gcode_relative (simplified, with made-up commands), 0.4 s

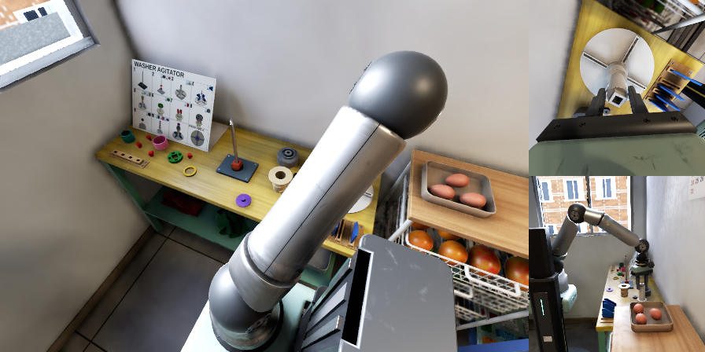R -84 -523 154, 0 0 -100, -50 87 0, 40. Camera -37 80 712, 25 -58 -77, -92 -40 0

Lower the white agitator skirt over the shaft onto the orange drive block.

G91 G1 X0.0 Y0.0 Z8.9 A0.0 B0.0 C0.0 S24.0
